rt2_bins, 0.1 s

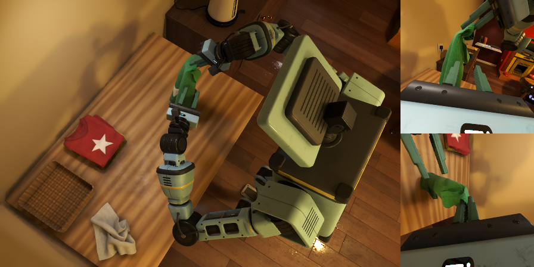R 565 -9 457, 62 22 -75, 71 26 66, 5. L 525 56 382, 30 -95 -2, -95 -30 0, 34. Base. Camera 265 567 1412, 13 -36 -92, -82 -56 10

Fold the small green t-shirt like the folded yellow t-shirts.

0 128 128 128 128 128 128 249 131 122 128 129 129 125 176 128 128 128
